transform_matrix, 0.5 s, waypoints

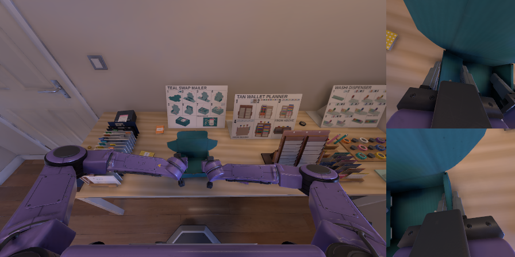R 490 -89 23, 62 1 -78, 5 -100 2, 14. L 482 73 62, 61 -1 -79, 5 -100 5, 51. Base. Head 0 48. Camera 128 -1 714, 67 0 -74, 0 -100 0
right matrix: 0.781 0.051 0.622 0.490 0.054 -0.998 0.015 -0.089 0.622 0.022 -0.783 0.023; gripper: 0.014
left matrix: 0.787 0.049 0.615 0.482 0.068 -0.998 -0.007 0.073 0.613 0.048 -0.789 0.062; gripper: 0.051
base: 0.000 0.000 0.000
head: 0.000 0.836

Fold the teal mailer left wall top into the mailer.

right matrix: 0.770 0.048 0.637 0.491 0.059 -0.998 0.004 -0.090 0.636 0.034 -0.771 0.019; gripper: 0.010
left matrix: 0.765 0.048 0.642 0.481 0.035 -0.999 0.033 0.084 0.643 -0.003 -0.766 0.039; gripper: 0.018
head: -0.001 0.835
